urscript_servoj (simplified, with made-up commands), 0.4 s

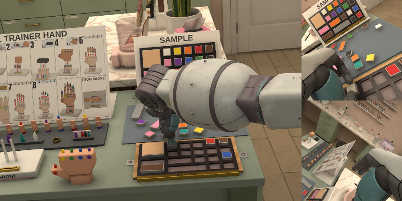R joints 119 54 -54 113 -103 105 -129, 647 -250 466, 0 0 -100, 100 0 0, 119, tips 21 -14 152, 30 130 154, 6 130 155. L joints 99 48 -90 93 110 -55 -55, 702 136 -17, -1 0 -100, -1 100 0, 8, tips 24 -37 133, 27 -75 136, 9 -55 83. Torso joints 472. Camera 718 1156 628, 2 -89 -45, -100 2 -10
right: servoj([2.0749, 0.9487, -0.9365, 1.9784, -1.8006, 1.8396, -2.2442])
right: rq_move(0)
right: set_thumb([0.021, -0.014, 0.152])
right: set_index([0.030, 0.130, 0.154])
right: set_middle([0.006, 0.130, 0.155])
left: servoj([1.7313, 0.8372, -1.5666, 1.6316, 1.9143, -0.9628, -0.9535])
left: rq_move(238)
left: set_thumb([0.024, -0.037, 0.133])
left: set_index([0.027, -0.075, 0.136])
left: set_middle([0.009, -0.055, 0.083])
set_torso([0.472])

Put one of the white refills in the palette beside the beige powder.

left: servoj([1.7258, 0.8404, -1.5685, 1.6366, 1.9038, -0.9439, -0.9171])
left: rq_move(255)
left: set_thumb([0.024, -0.039, 0.133])
left: set_index([0.027, -0.072, 0.135])
